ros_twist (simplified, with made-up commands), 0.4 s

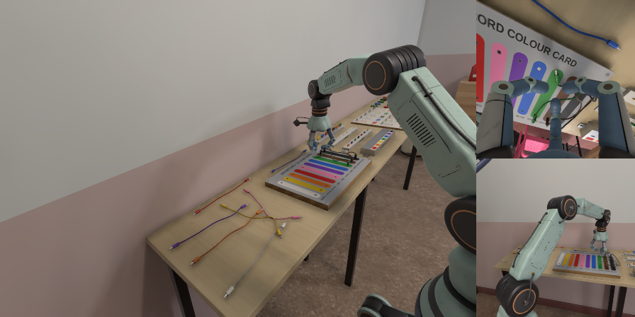R 496 -310 64, -1 0 -100, -9 -100 0, 24, tips 0 -20 133, 17 10 132, -18 10 132. Base. Camera 53 584 495, 66 -62 -42, -72 -69 -9

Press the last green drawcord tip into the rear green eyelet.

twist: {linear: {x: -0.005, y: -0.001, z: 0.006}, angular: {x: 0.01, y: -0.01, z: -0.36}}
gripper: {position: 0.025}
thumb: {thumb_x: 0.000, thumb_y: 0.000, thumb_z: 0.000}
index: {index_x: 0.000, index_y: 0.000, index_z: 0.000}
middle: {middle_x: 0.000, middle_y: 0.000, middle_z: 0.000}
cmd_vel: {linear: {x: 0.000, y: 0.000}, angular: {z: 0.000}}
